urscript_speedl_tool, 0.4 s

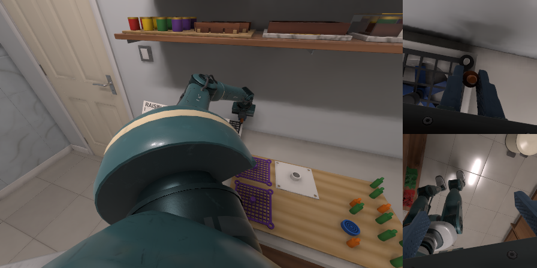R 317 111 -326, 0 100 0, 22 0 -98, 110. L 233 469 746, 18 87 47, 94 -1 -34, 18. Base. Head 77 38. Camera 589, 0 62 79, 100 0 0

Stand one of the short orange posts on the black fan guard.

speedl(in_tool([0.000, 0.000, 0.000, 0.00, 0.00, 0.00]), a=5) # right
rq_move(0) # right
speedl(in_tool([0.009, -0.013, 0.003, 0.00, -0.01, -0.01]), a=5) # left
rq_move(254) # left
set_base([0.000, 0.000, 0.000])
set_head([0.00, 0.00])
